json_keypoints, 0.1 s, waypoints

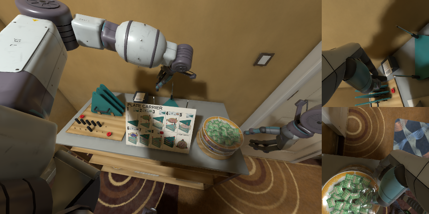R 540 -296 208, 16 69 -71, -15 -69 -71, 48, tips 22 24 153, 30 92 155, 6 93 154. L 632 256 330, -23 48 -85, -90 -43 0, 3, tips 21 -41 153, 24 -73 155, 8 -56 78. Base. Head 22 46. Camera 120 30 708, 65 26 -72, 37 -93 0
{"right": {"points": [520.4, -378.3, 293.4, 545.0, -272.4, 232.3, 534.8, -319.6, 184.3], "thumb": [21.5, 23.7, 153.0], "index": [29.7, 92.0, 154.7], "middle": [6.0, 92.5, 154.3]}, "left": {"points": [659.9, 198.5, 432.3, 621.8, 250.5, 330.5, 642.6, 260.5, 330.4], "thumb": [21.2, -41.1, 153.4], "index": [23.9, -73.1, 155.1], "middle": [8.5, -56.1, 78.4]}, "base": [0.0, 0.0, 0.000], "head": [0.384, 0.798]}

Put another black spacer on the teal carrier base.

{"right": {"points": [521.3, -378.6, 293.5, 545.2, -272.5, 232.5, 535.2, -319.7, 184.5], "thumb": [21.6, 23.4, 153.1], "index": [30.2, 92.1, 154.7], "middle": [6.0, 92.9, 154.3]}, "left": {"points": [680.2, 129.1, 411.1, 647.7, 184.0, 308.9, 666.6, 191.5, 308.9], "thumb": [23.5, -51.1, 150.1], "index": [25.0, -63.4, 152.2], "middle": [8.5, -56.1, 78.2]}, "base": [0.3, -0.6, 0.000], "head": [0.377, 0.799]}
